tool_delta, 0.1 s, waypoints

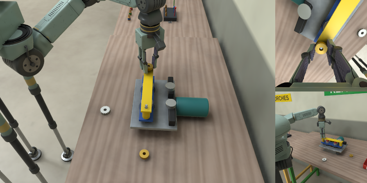R 35 518 654, 0 100 0, -90 0 -43, 30. Base. Camera 670, -1 71 71, 100 1 0

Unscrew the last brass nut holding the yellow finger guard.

R499500500500500421498 B500499500
